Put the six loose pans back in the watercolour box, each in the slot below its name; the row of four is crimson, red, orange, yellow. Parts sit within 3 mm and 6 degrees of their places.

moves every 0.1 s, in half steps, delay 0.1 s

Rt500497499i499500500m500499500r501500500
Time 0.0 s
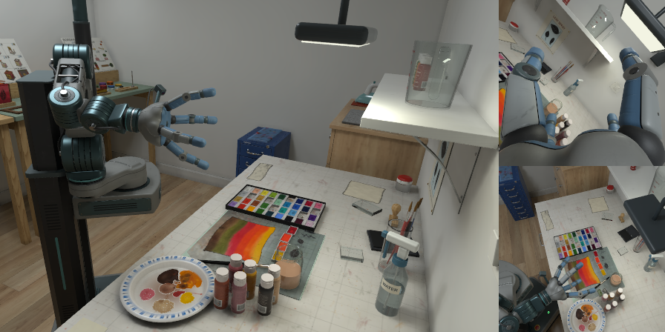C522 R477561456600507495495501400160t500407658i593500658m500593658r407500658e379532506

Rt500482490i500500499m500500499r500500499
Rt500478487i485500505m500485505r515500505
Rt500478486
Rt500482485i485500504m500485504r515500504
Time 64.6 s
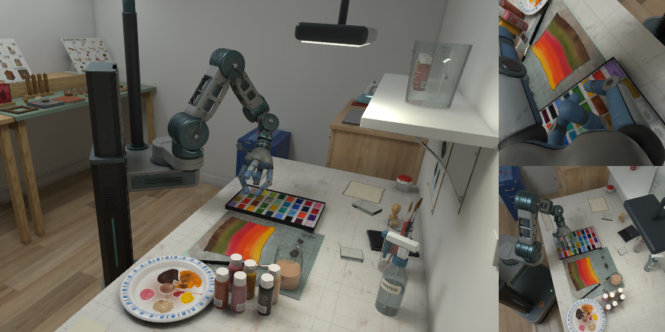C522 R511637525483578439520563575084t500374636i518500658m500477598r482500658e482531555

R499498395499486498500
R497498396499486498500
R498500398500484500500
R498500398500484500500
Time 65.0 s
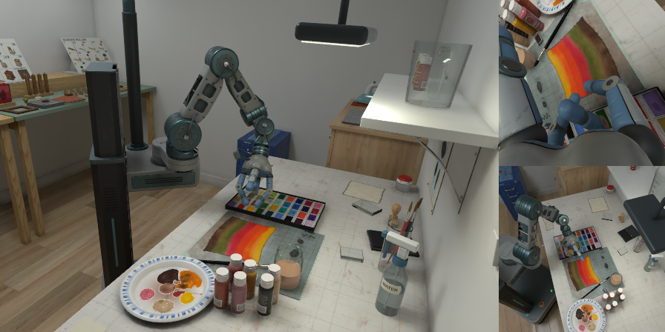C522 R511636503490578438512563577084t500374636i518500658m500477598r482500658e478530544

R497500396499484498500
R500502397499484498500e476504447
R500504397499484498500e475510445
R499504395499484498500
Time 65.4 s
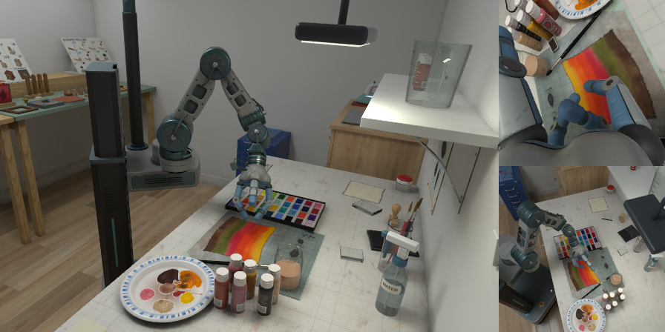C522 R510636484496578438504563578084t500374636i518500658m500477598r482500658e475530536

R497506396499484498500
R498508398499486498500
R500512397499488498500
R501516399501490497500
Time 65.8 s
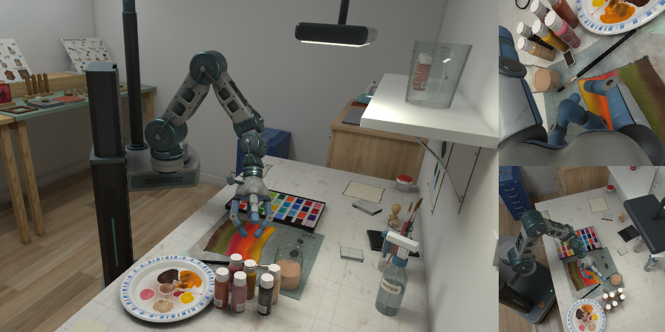C522 R510638462502578437495563578084t500374636i518500658m500477598r482500658e471533524

R499520410
R499522426499498498500
R502524446
R501526464
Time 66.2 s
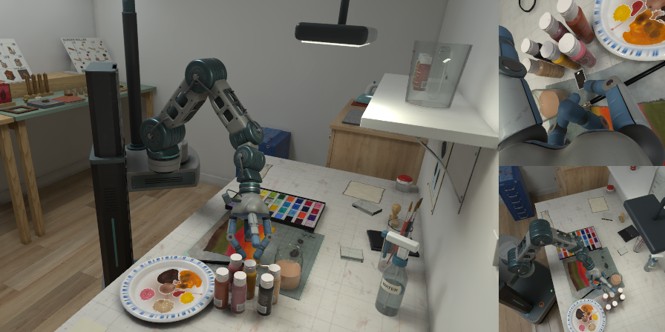C522 R509641443505578438492562578084t500374636i518500658m500477598r482500658e471537513

R501522482
R501514493
hold
hold
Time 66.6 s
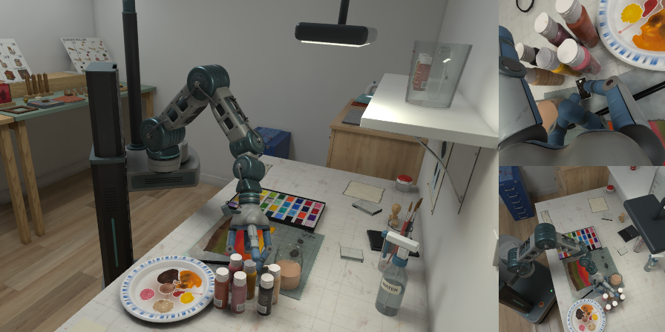C522 R510646437506578438492562578084t500374636i518500658m500477598r482500658e473541509

hold
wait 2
R503504501496504500500
R505506502493510499500
R510506502491512500500
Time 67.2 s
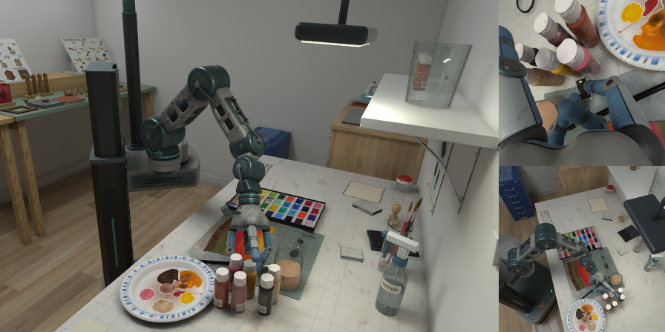C522 R510646437505577437493563577084t500374636i518500658m500477598r482500658e474541509

R507506501491512500500
R504510498
R502514499497502499500
R500512500
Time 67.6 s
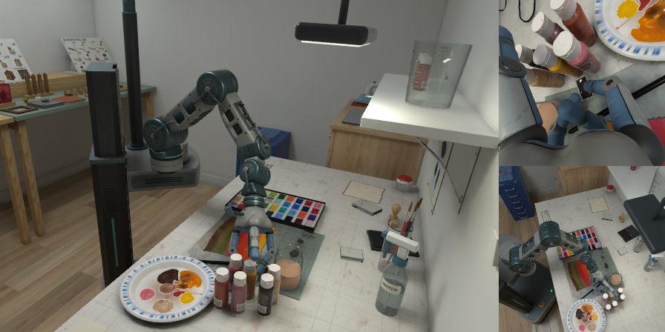C522 R511648437501574433499567574084t500374636i518500658m500477598r482500658e480544510

R499510503
hold
hold
Rr499500499
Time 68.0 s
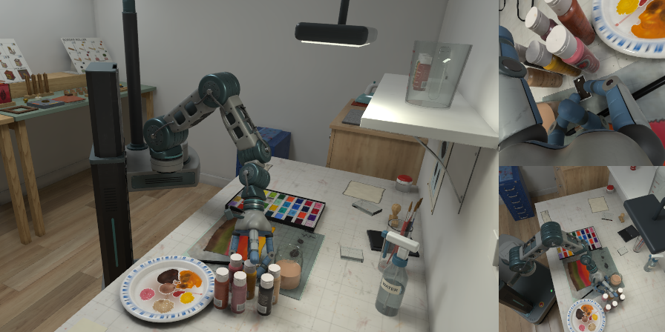C522 R511650437501574432500568574084t500374636i518500658m500477598r482500658e481545510

hold
Ri494500500r506500500
Rr506500500
Rr506500500
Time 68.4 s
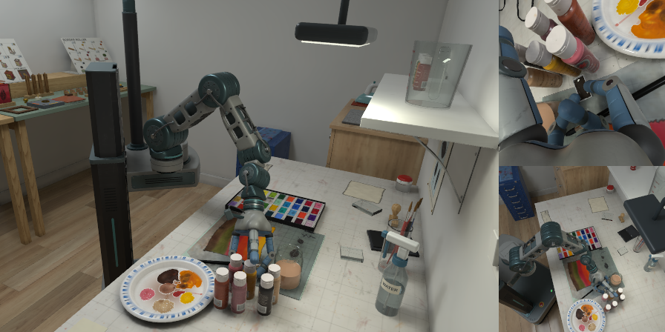C522 R511650437501574432500568574084t500374636i517500658m500477598r483500657e481545510

Rr504500500
Ri494500498r506500498
Ri492500497r509500497
Ri490500496r510500496
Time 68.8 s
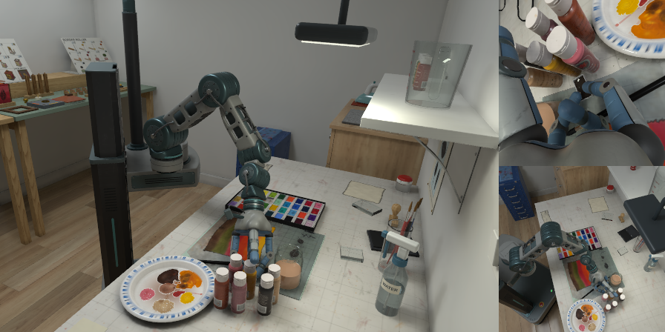C522 R511650437501574432500568574084t500374636i514500659m500477598r486500659e481545510

Ri488500494r511500495
Ri487500494r512500494
hold
hold
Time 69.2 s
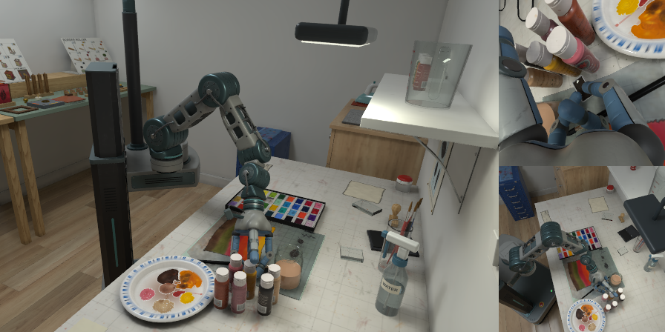C522 R511650437501574432500568574084t500374636i514500659m500477598r486500659e481545510

R500490500
R502476504
R504464518500502500500e482482519
R508460538500504500500
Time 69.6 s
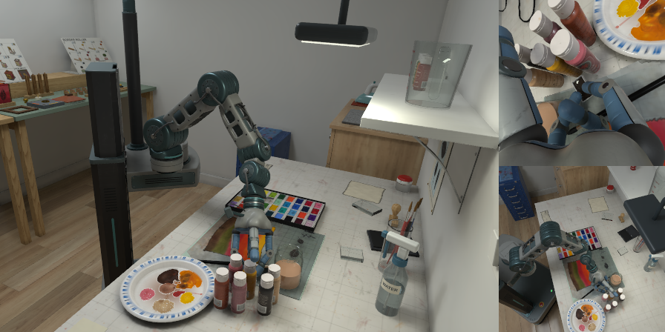C522 R511647438501574432500568574084t500374636i513500659m500477598r486500659e479543512

R511470568499508498500
R518484593499512498500
R520492607499514498500
R520494612499514498500
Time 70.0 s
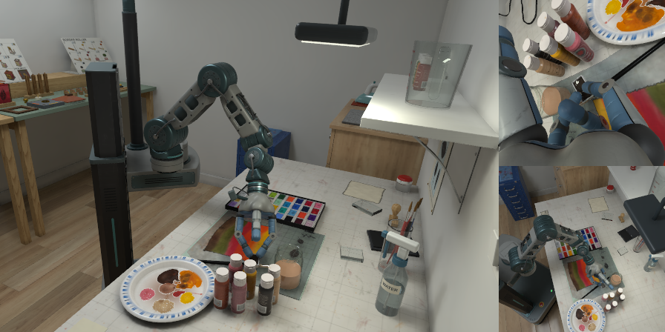C522 R513641451498573432504568573084t500374636i513500659m500477598r486500659e480539519

R520498612499514498500
R521500611499514498500
R520500612500514500500e525502565
R520498612500514500500
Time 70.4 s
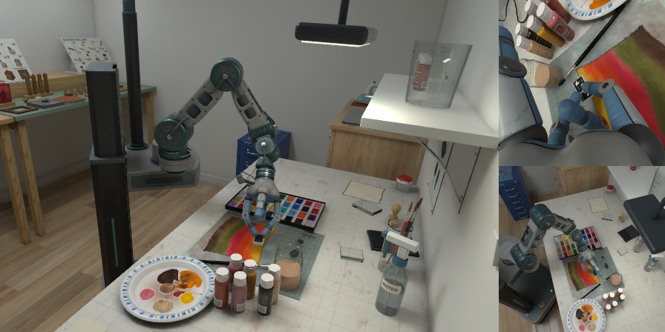C522 R518641477493573432514568572084t500374636i513500659m500477598r486500659e487537537

R520500612501514497500
R520502614501514497500
R520500612499516498500
R520500612499516498500
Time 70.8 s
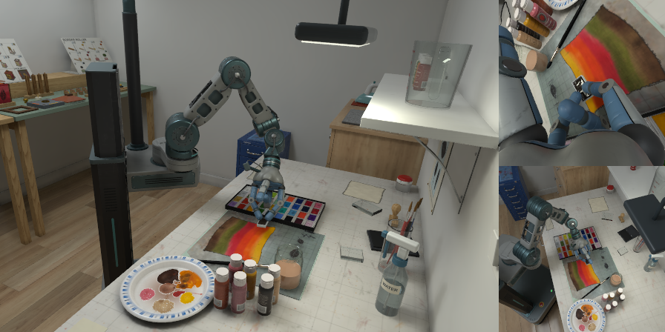C522 R521640498488573433521568570084t500374636i513500659m500477598r486500659e491537547

R520502612502514499500
R520502612502514499500e523514560
R522502613499512498500e522520564
R522504611499510498500e520522563
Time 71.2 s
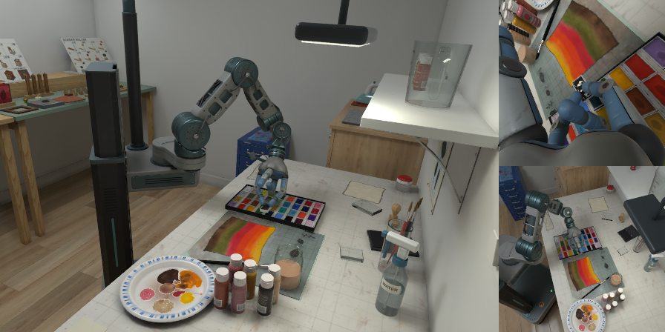C522 R526640524482573434531568567084t500374636i513500659m500477598r486500659e497540564

R518504599
R513506582
R511512563
R508514547
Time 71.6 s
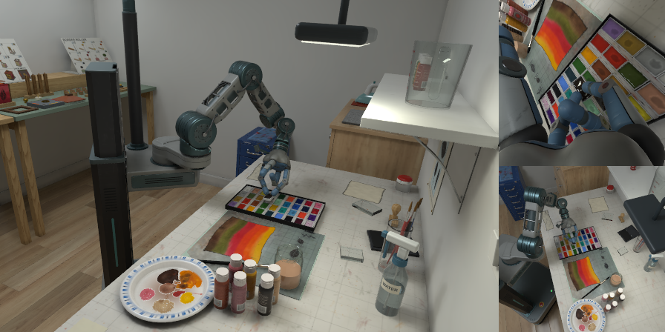C522 R529641542480573434533568565084t500374636i513500659m500477598r486500659e500543573

R505514526
R502510510
R501506502
hold
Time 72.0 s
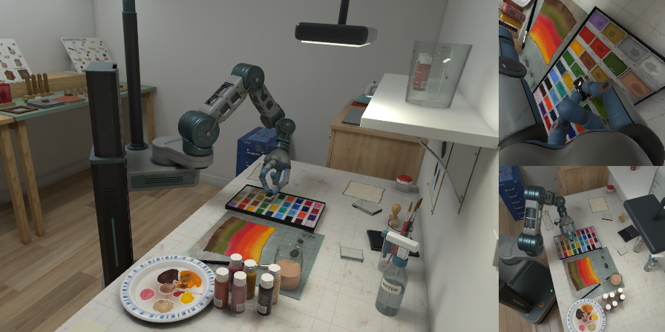C522 R530644549480573434533568565084t500374636i513500659m500477598r486500659e502545578

hold
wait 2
R498500501502498499500
R497502499504494498500
R497502499504490498500
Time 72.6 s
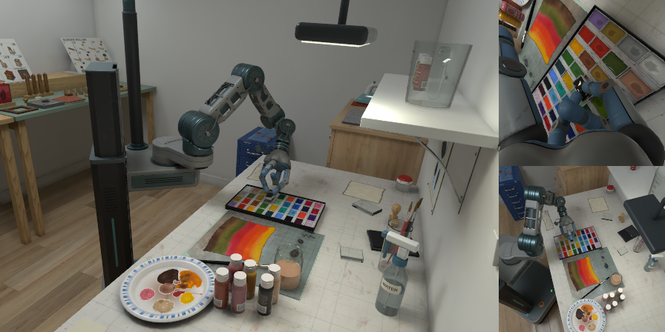C522 R530644549481573435533567566084t500374636i513500659m500477598r486500659e501545578

R499502498504492498500
R500506500502494499500
R499510498
R500512500500500500500
